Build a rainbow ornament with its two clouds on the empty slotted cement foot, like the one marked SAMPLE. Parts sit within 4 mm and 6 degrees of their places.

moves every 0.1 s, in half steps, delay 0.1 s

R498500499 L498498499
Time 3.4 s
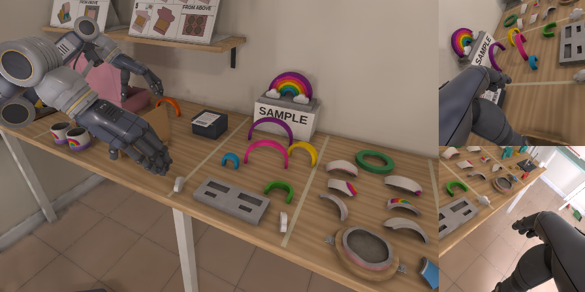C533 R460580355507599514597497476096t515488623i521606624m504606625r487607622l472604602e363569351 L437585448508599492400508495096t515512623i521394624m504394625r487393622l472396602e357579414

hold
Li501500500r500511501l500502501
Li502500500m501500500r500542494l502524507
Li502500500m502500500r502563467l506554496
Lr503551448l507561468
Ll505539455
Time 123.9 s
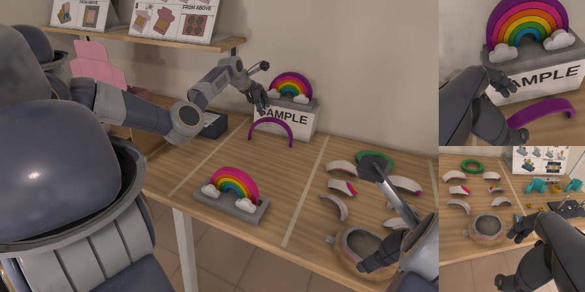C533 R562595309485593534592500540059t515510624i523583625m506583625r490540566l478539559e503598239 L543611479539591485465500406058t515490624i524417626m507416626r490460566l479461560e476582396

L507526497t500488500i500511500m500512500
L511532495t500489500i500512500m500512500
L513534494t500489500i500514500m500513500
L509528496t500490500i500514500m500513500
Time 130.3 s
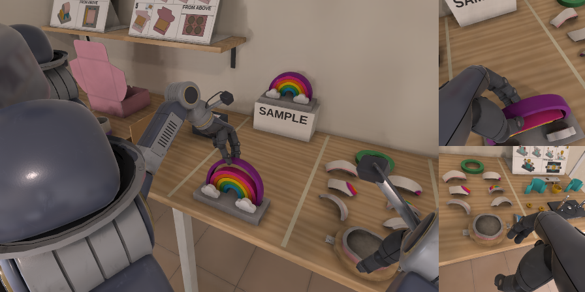C533 R562595309485593534592500540059t515510624i523583625m506583625r490540566l478539559e503598240 L509614401528588463452479415018t514472624i523439626m507438625r490457556l478459551e448609346

L498502501497500497500
L493504503494500492500
L492506506496500491500
L497502508
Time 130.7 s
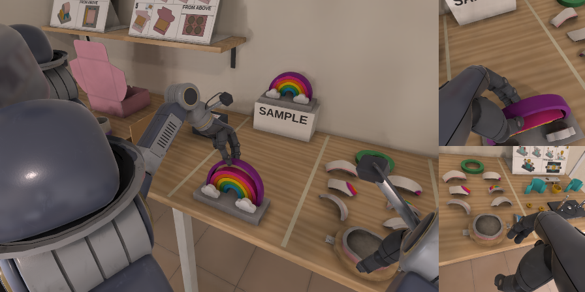C533 R562595309485593534592500540059t515510624i523583625m506583625r490540566l478539559e503598240 L509615402530587461452478415018t514472624i523439626m507439625r490457556l478459551e447610346

L500500509
L502498510
L501498508
hold
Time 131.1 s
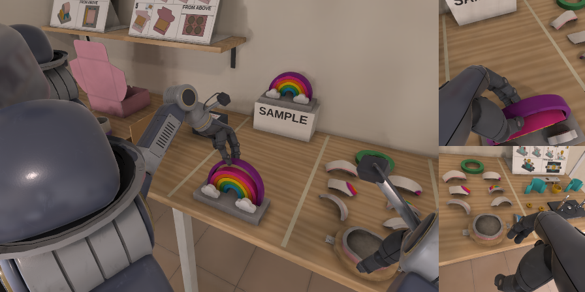C533 R562595309485593534592500540059t515510624i523583625m506583625r490540566l478539559e503598239 L510615404532586460451479415018t514472624i523439626m507439625r490457556l478459551e448610347

L496498502
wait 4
L496498502
hold
hold
L491500489510500493500
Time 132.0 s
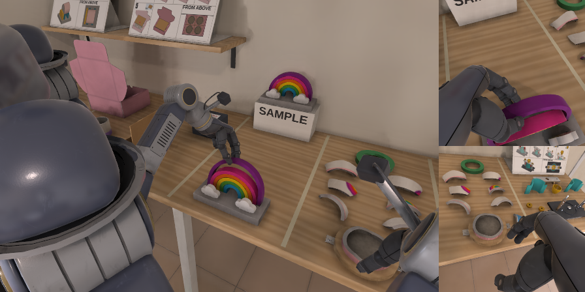C533 R562595309485593534592500540059t515510624i523583625m506583625r490540566l478539559e503598240 L510615404532586460451479415018t514472624i523439626m507439625r490457556l478459551e448610347

L483504477521500488500
L478506471525500487500e395544495
L479506472525500487500
L488502483516500491500
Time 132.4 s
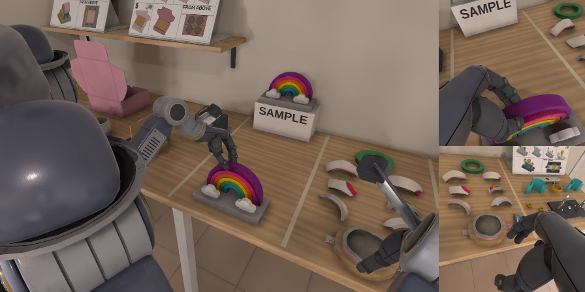C533 R562595309485593534592500540059t515510624i523583625m506583625r490540566l478539559e503598239 L506617398540588476450499413018t514472624i523439626m507439625r490457556l478459551e426619347

L496502495
hold
hold
hold
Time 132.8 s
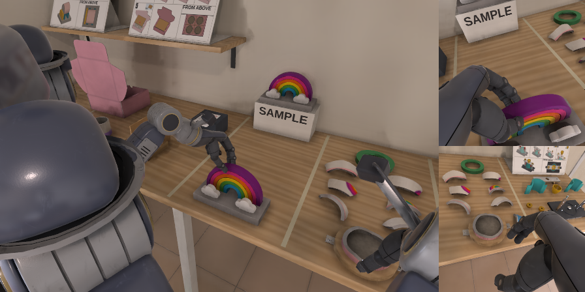C533 R562595309485593534592500540059t515510624i523583625m506583625r490540566l478539559e503598240 L506617398541588478450501413018t514472624i523439626m507439625r490457556l478459551e423620348

hold
L497502499500500500500t501487497i500507498m499506498
Lt499500500i500501500m500501500
Lt500501500i500498500m500499500
Lt500502500i499497500m500497500
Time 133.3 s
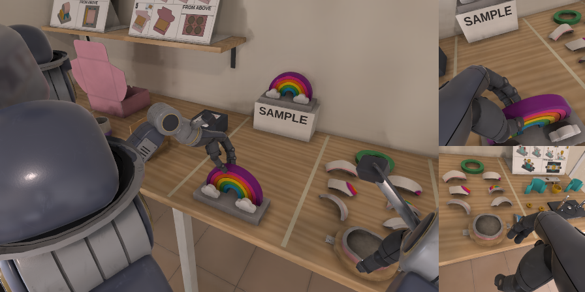C533 R562595309485593534592500540059t515510624i523583625m506583625r490540566l478539559e503598240 L506617398541588478450501413020t514473624i524439626m506438625r490457556l478459551e423620348

Lt500503500i499496500m500496500
Lt501507500i500490500m500491500r500501502l500501501
Lt501514500i500484500m500484500r500503503l500502505
Lt501513500i501484500m500483500r500502506l500501504
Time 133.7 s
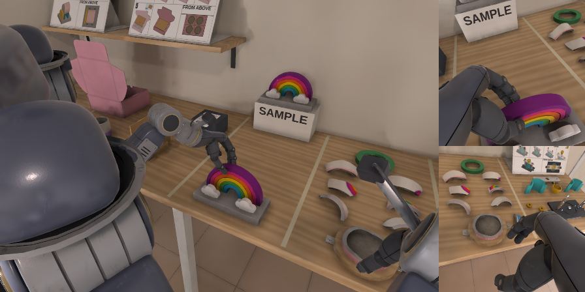C533 R562595309485593534592500540059t515510624i523583625m506583625r490540566l478539559e503598239 L506618398541588477450501413029t514477624i523433626m507433625r490457556l478459551e422620348

Lm500489500r500501504l500501503
Ll501500502
Lr500500502
Li500499499r500500502l501500502
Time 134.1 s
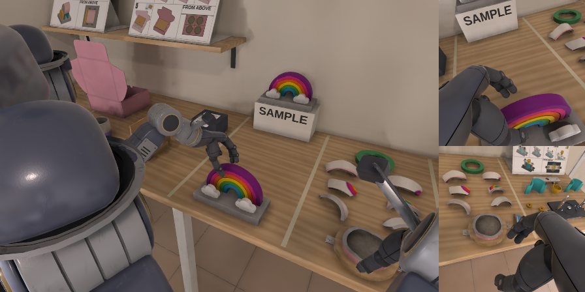C533 R562595309485593534592500540059t515510624i523583625m506583625r490540566l478539559e503598239 L506617398541588478450501413058t515490624i524417626m507417626r490460562l479460556e422620348

Lr500500502l500500502
Lr500500502
Lr500500502l500500502
Lr500500502
L495494502
L489484505
L484472509
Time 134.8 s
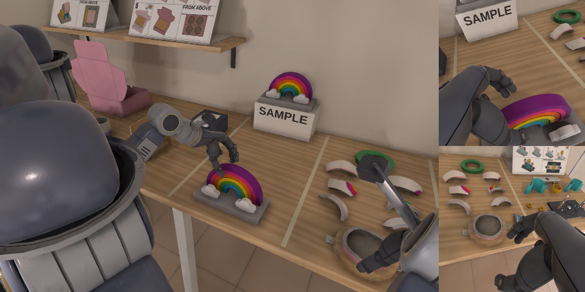C533 R562595309485593534592500540059t515510624i523583625m506583625r490540566l478539559e503598239 L506617398541588478450501413058t515490624i524416625m507417626r490460566l479461559e424620348

L480462514
L474458525502502499500
L467456539
L462458548501500497500
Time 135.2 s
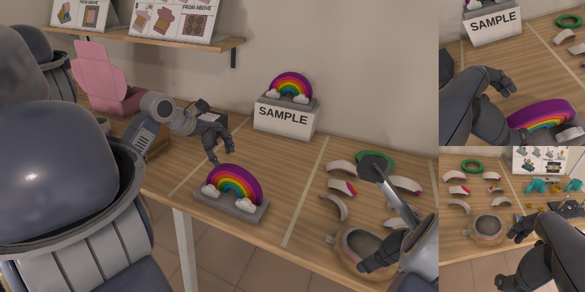C533 R562595309485593534592500540059t515510624i523583625m506583625r490540566l478539559e503598239 L501608403541588478450502414058t515490624i524416625m507417626r490460566l479461559e434617347

L463460545499500498500
L469466538498498501500
L476474529
L483484516
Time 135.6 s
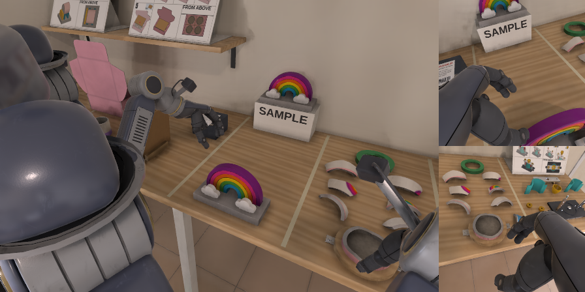C533 R562595309485593534592500540059t515510624i523583625m506583625r490540566l478539559e503598239 L495601411542588478450502413058t515490624i524416625m507417626r490460566l479461559e445613350

L490494507
hold
L498500501
hold
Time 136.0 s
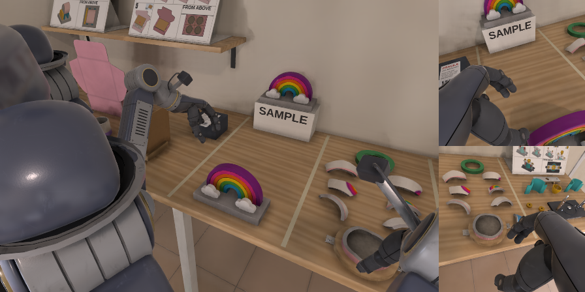C533 R562595309485593534592500540059t515510624i523583625m506583625r490540566l478539559e503598239 L493599413542588478451501413058t515490624i524416625m507417626r490460566l479461559e449612352

hold
hold
hold
hold
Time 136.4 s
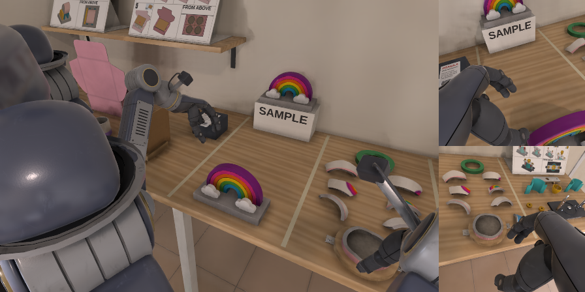C533 R562595309485593534592500540059t515510624i523583625m506583625r490540566l478539559e503598239 L493599413542588478451501413058t515490624i524416625m507417626r490460566l479461559e449612352

hold
hold
hold
hold
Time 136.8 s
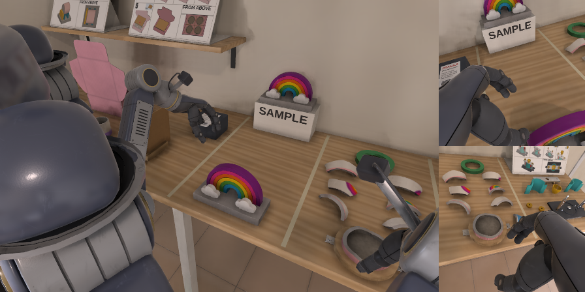C533 R562595309485593534592500540059t515510624i523583625m506583625r490540566l478539559e503598239 L493599413542588478451501413058t515490624i524416625m507417626r490460566l479461559e449612352

done
